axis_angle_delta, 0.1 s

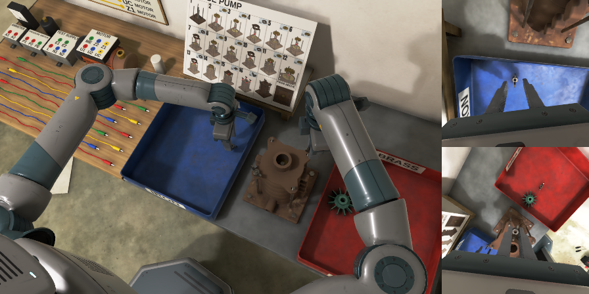R 669 -214 1089, -1 0 -100, -80 -60 1, 17. L 651 62 877, -1 0 -100, -92 -38 1, 42. Base. Camera 272 -333 1980, 28 33 -90, 57 -81 -12

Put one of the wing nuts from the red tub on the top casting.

right position: 1.4 1.5 -1.0; rotation: -0.03 -0.73 0.69 0.8; gripper: 0.0
left position: 0.0 0.0 0.0; rotation: 0.32 -0.75 -0.58 0.1
base: 0.0 0.0 0.0
